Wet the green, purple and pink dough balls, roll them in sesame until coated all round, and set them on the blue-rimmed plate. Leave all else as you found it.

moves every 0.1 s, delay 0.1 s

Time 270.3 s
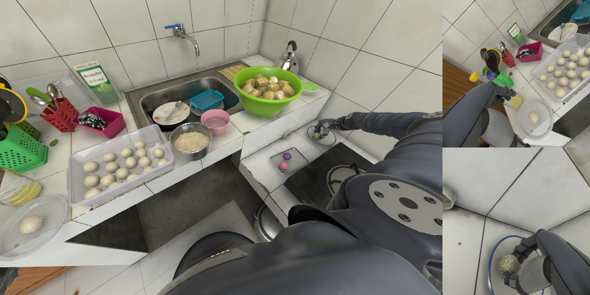C552 R638650391508600501492500600024t521527625i521567626m504564626r491538559l479538554e619557304 L393553257500600500541500409096t515512623i521394624m504394625r487393622l472396602e370559186 E476552

hold
hold
hold
hold
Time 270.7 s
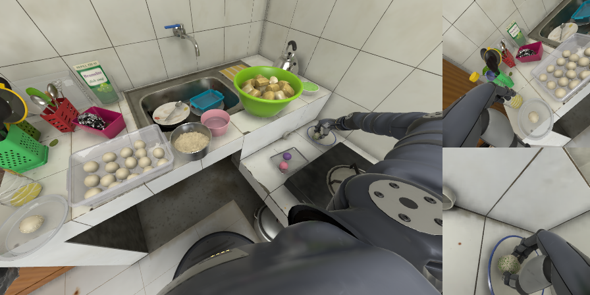C552 R638650391508600501492500600024t521527625i521567626m504564626r491538559l479538554e619557304 L393553257500600500541500409096t515512623i521394624m504394625r487393622l472396602e370559186 E476552

hold
hold
hold
hold
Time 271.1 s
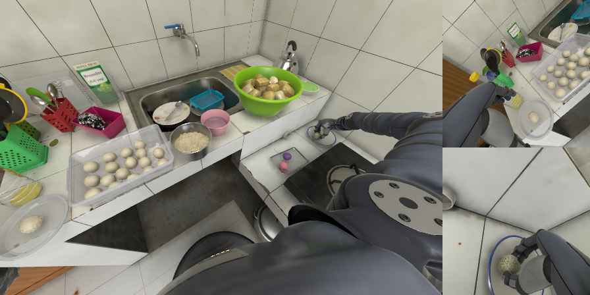C552 R638650391508600501492500600024t521527625i521567626m504564626r491538559l479538554e619557304 L393553257500600500541500409096t515512623i521394624m504394625r487393622l472396602e370559186 E476552

hold
hold
hold
hold
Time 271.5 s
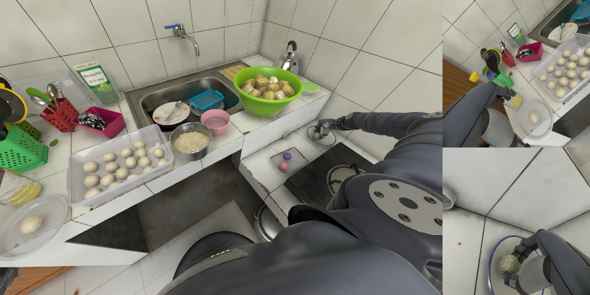C552 R638650391508600501492500600024t521527625i521567626m504564626r491538559l479538554e619557304 L393553257500600500541500409096t515512623i521394624m504394625r487393622l472396602e370559186 E476552

hold
hold
hold
Rt497501500i501498500m501500500r500500501l500500502
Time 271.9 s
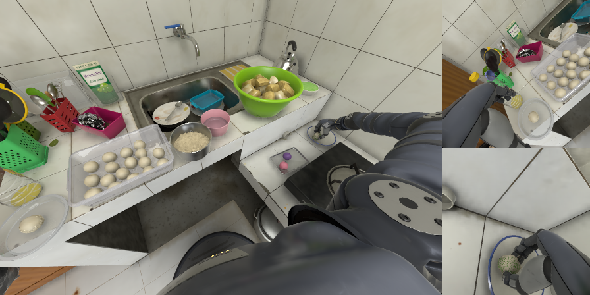C552 R638650391508600501492500600024t521527625i521567626m504564626r491538559l479538554e619557304 L393553257500600500541500409096t515512623i521394624m504394625r487393622l472396602e370559186 E476552

Rt492492499i504508499m503512499r500501505l500501505
R500499500t492485499i504514499m503518499
Ri503514498
R500498500t500495500i500506500m500505500
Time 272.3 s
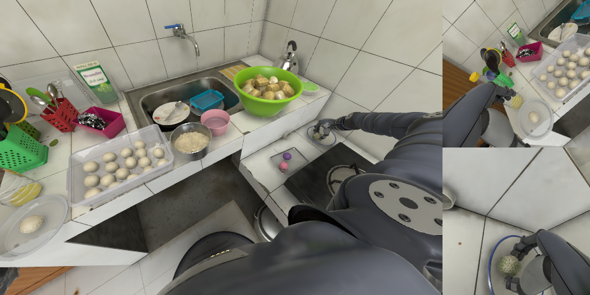C552 R638650391508600501492500600040t515520624i524574626m507575625r491538563l479538558e619557304 L393553257500600500541500409096t515512623i521394624m504394625r487393622l472396602e370559186 E476552

R500496500i499499500m499499500r500501501
R499493500
R499489500t501501500
R499485500m500499500r499501501
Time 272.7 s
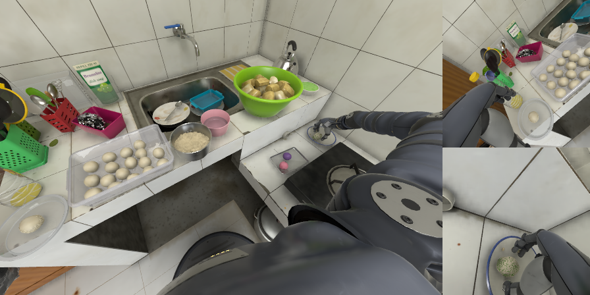C552 R638649391508600501492500600050t514515624i524579625m506579625r491539565l479539559e620556303 L393553257500600500541500409096t515512623i521394624m504394625r487393622l472396602e370559186 E476552

R499480500
R497477499500501500500
R491483494500506500500r500500501
R483491489500510501500
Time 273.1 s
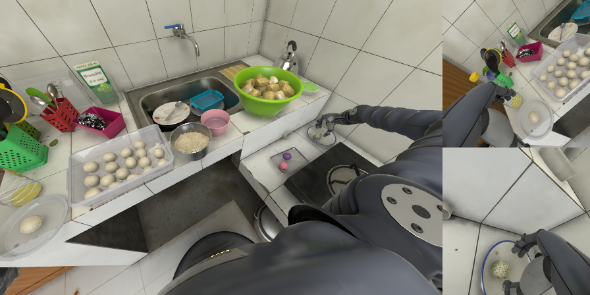C552 R637641390508600501493500600049t515515624i524579625m506579625r490540565l479539559e623554298 L393553257500600500541500409096t515512623i521394624m504394625r487393622l472396602e370559186 E476552

R478496486500512502500
R476499484499514502500
R474500483499516502500
R471499481500518502500
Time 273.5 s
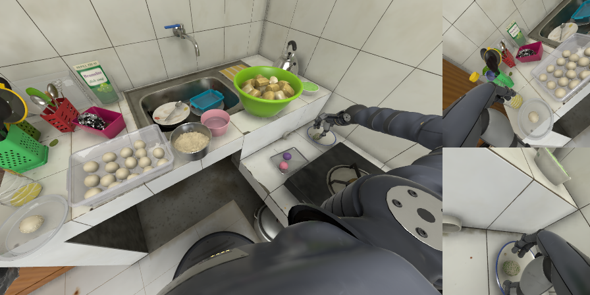C552 R628638384506600499511501599049t515515624i524579625m506579625r490540566l479539559e627553290 L393553257500600500541500409096t515512623i521394624m504394625r487393622l472396602e370559186 E476552

R469500478501519502500
R469500477501519502500
R469500477501519502500
R469500477501519503500
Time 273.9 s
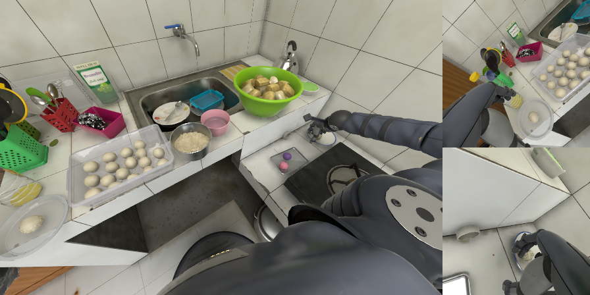C552 R614638375503600498538501593049t515515624i524579625m506579625r490540566l479539559e629553285 L393553257500600500541500409096t515512623i521394624m504394625r487393622l472396602e370559186 E476552

R469500477501519503500
R469500478501519503500
R469500479501518502500
R470500481500518502500
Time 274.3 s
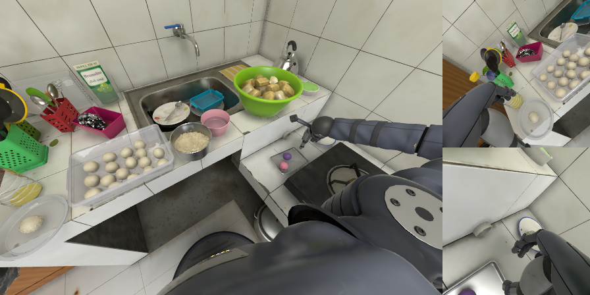C552 R601638365499600500563501578049t515515624i524579625m506579625r490540566l479539559e628553287 L393553257500600500541500409096t515512623i521394624m504394625r487393622l472396602e370559186 E476552

R472500483500517502500
R477500487500514502500
R483500491500511501500
hold
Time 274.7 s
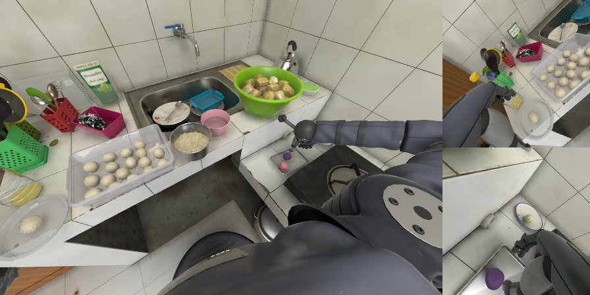C552 R588638357497600502580502560049t515515624i524579625m506579625r490540566l479539559e625553294 L393553257500600500541500409096t515512623i521394624m504394625r487393622l472396602e370559186 E476552

R498500499
hold
hold
hold
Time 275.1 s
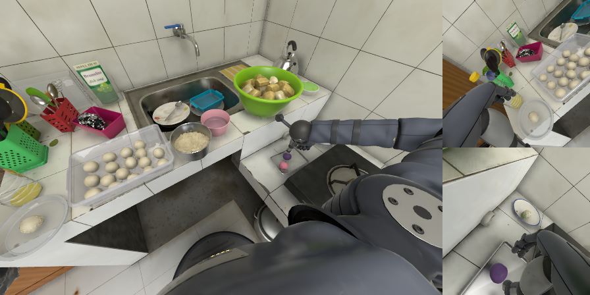C552 R586638356497600502583502556049t515515624i524579625m506579625r490540566l479539559e624553296 L393553257500600500541500409096t515512623i521394624m504394625r487393622l472396602e370559186 E476552

hold
R500508500500500501500
R499517500
R499524500
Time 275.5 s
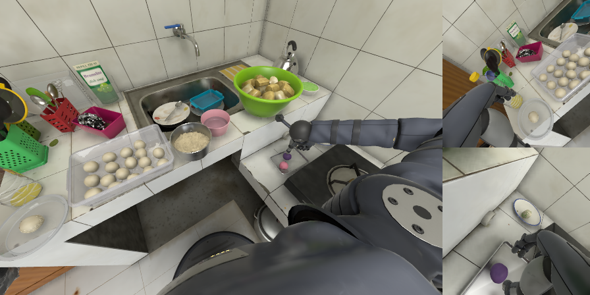C552 R586639356496600502583502556049t515515624i524579625m506579625r490540566l479539559e624553297 L393553257500600500541500409096t515512623i521394624m504394625r487393622l472396602e370559186 E476552

R500527500
R500525499
R499519499
R500510499
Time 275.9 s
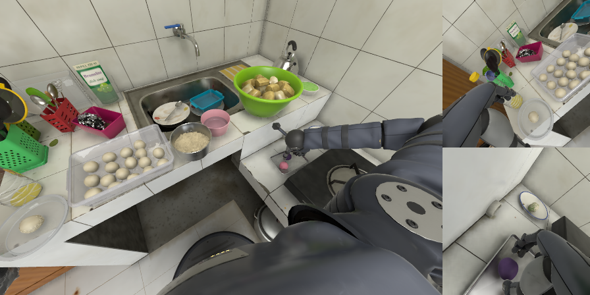C552 R586650356496600502583503556049t515515624i524579625m506579625r490540566l479539559e621555302 L393553257500600500541500409096t515512623i521394624m504394625r487393622l472396602e370559186 E476552

hold
R500500500
hold
Rt506507500i497493500m498493500r500498494l501499495
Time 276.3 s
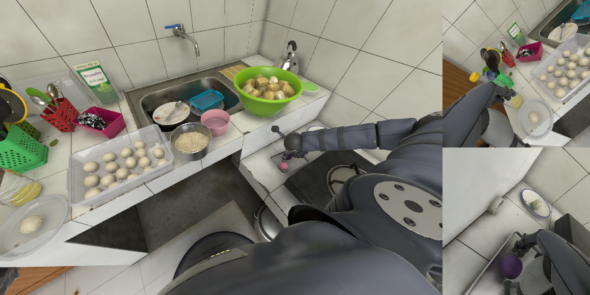C552 R586653356496600502583502556049t515515624i524579625m506579625r490540566l479539559e620556303 L393553257500600500541500409096t515512623i521394624m504394625r487393622l472396602e370559186 E476552

Rt506512501i497492501m498490501
Ri498492500m498491500r500498494
Ri499493500
hold
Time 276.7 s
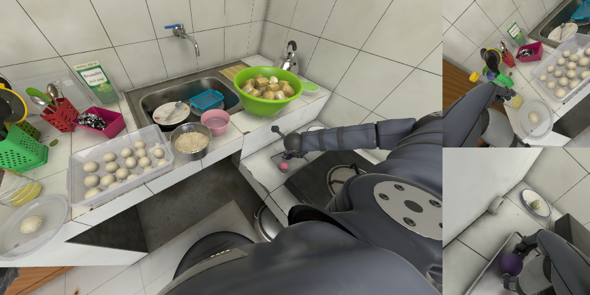C552 R586653356496600502583502556032t520524625i521572626m504570626r490538560l479538555e620556303 L393553257500600500541500409096t515512623i521394624m504394625r487393622l472396602e370559186 E476552

Rm500499500
hold
hold
hold
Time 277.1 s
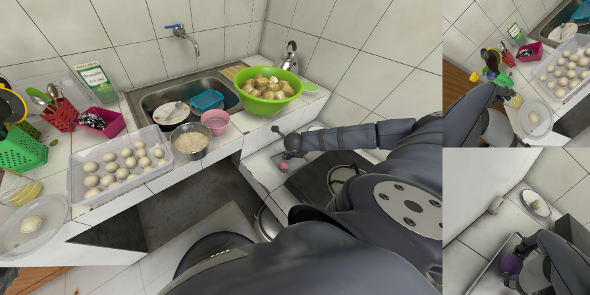C552 R586653356496600502583502556029t521524625i521568626m504568625r490537559l479538554e620556303 L393553257500600500541500409096t515512623i521394624m504394625r487393622l472396602e370559186 E476552

hold
hold
hold
hold
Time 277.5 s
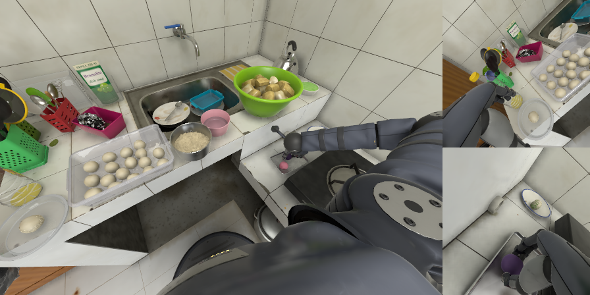C552 R586653356496600502583502556028t521525625i521568626m504568625r490537559l479538554e620556303 L393553257500600500541500409096t515512623i521394624m504394625r487393622l472396602e370559186 E476552

hold
hold
hold
hold
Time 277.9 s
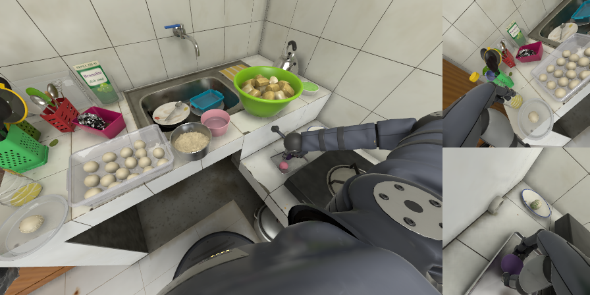C552 R586653356496600502583502556028t521525625i521568626m504568625r490537559l479538554e620556303 L393553257500600500541500409096t515512623i521394624m504394625r487393622l472396602e370559186 E476552

R500492500
R500483500
R501476500
R501472500
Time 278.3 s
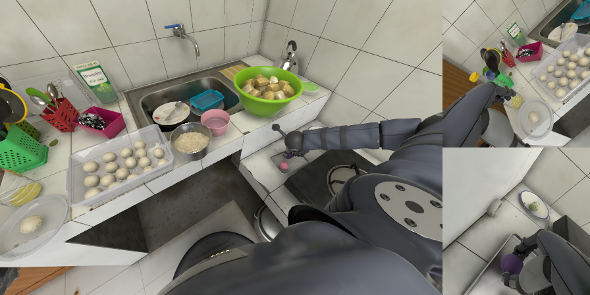C552 R586649356496600502583502556028t521525625i521568626m504568625r490537559l479538554e621555301 L393553257500600500541500409096t515512623i521394624m504394625r487393622l472396602e370559186 E476552

R501475499
R500480499
R500489500
hold
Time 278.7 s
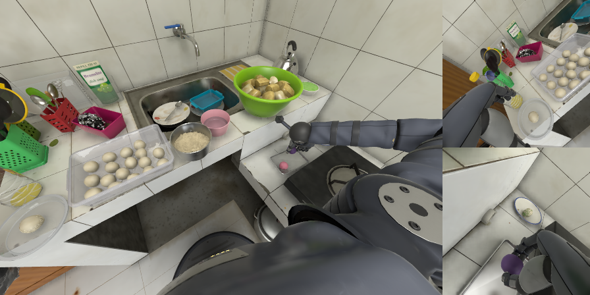C552 R586639356496600502583503556028t521525625i521568626m504568625r490537559l479538554e624553296 L393553257500600500541500409096t515512623i521394624m504394625r487393622l472396602e370559186 E476552

hold
hold
R500500500
hold
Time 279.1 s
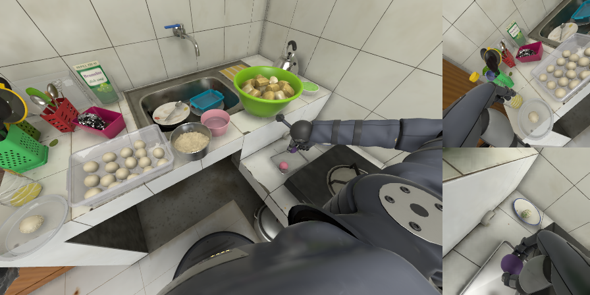C552 R586638356496600502583503556028t521525625i521568626m504568625r490537559l479538554e624553296 L393553257500600500541500409096t515512623i521394624m504394625r487393622l472396602e370559186 E476552

hold
hold
hold
hold
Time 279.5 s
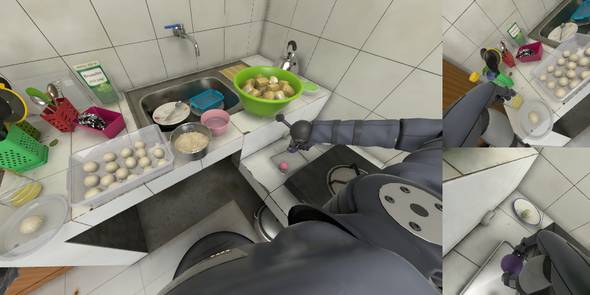C552 R586638356496600502583503556027t521525625i521568626m504568625r490537559l479538554e624553296 L393553257500600500541500409096t515512623i521394624m504394625r487393622l472396602e370559186 E476552

hold
hold
hold
hold
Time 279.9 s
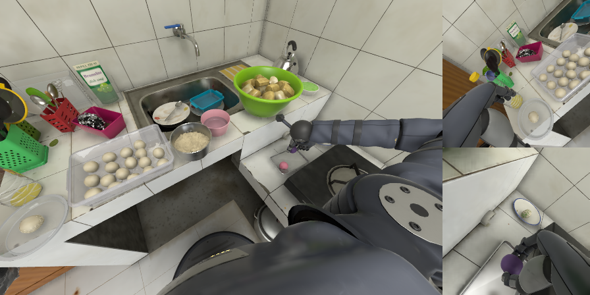C552 R586638356496600502583503556027t521525625i521568626m504568625r490537559l479538554e624553296 L393553257500600500541500409096t515512623i521394624m504394625r487393622l472396602e370559186 E476552

hold
hold
hold
hold
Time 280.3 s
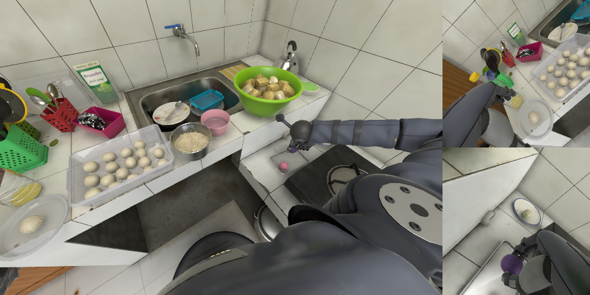C552 R586638356496600502583503556027t521525625i521568626m504568625r490537559l479538554e624553296 L393553257500600500541500409096t515512623i521394624m504394625r487393622l472396602e370559186 E476552

hold
hold
hold
hold
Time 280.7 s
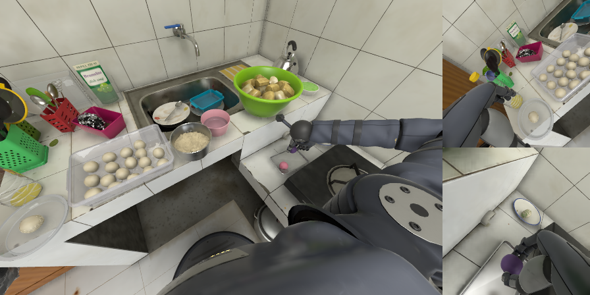C552 R586638356496600502583503556027t521525625i521568626m504568625r490537559l479538554e624553296 L393553257500600500541500409096t515512623i521394624m504394625r487393622l472396602e370559186 E476552

hold
hold
hold
hold
